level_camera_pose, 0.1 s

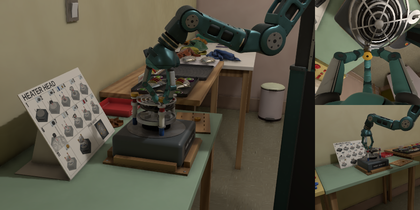R 18 304 1042, 0 100 0, 100 0 4, 20, tips 0 -19 152, 16 9 151, -15 9 152. Base. Camera 517, 0 30 95, 100 -1 0
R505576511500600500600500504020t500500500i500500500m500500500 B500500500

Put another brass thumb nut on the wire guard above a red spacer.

R505578511500600500600500504005t500512494i493489495m507489495
